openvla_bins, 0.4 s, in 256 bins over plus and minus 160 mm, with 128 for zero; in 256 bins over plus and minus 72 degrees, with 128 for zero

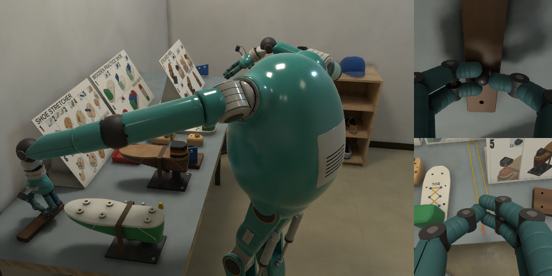R 96 -293 1818, -75 49 45, 21 -47 86, 0, tips 0 -5 145, 12 3 146, -12 4 146. L -520 241 1257, 1 88 48, -94 -16 31, 6, tips 0 14 129, 12 -9 131, -12 -8 130. Base. Camera 834, 0 -88 -48

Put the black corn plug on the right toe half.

128 128 128 128 128 128 0 128 128 128 128 128 128 128 128 128 128 116 122 128 128 128 0 128 128 128 128 128 128 128 128 128 128 128 128
